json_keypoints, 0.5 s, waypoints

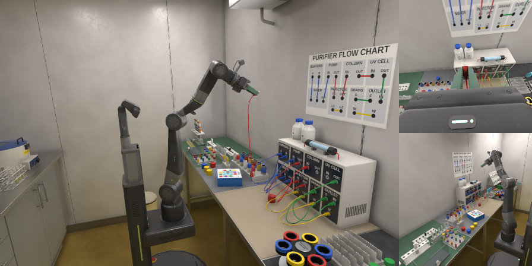R 490 -235 593, 85 -2 -53, -2 -100 0, 13. Base. Camera -124 -1316 683, 27 93 -23, 96 -29 -4
{"arm": {"points": [388.8, -232.2, 657.4, 490.7, -218.3, 593.3, 489.9, -251.0, 593.3]}, "base": [0.0, 0.0, 0.000]}

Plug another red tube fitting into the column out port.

{"arm": {"points": [388.9, -232.2, 657.4, 490.5, -224.7, 593.3, 490.0, -244.7, 593.4]}, "base": [-2.2, -107.1, 0.002]}
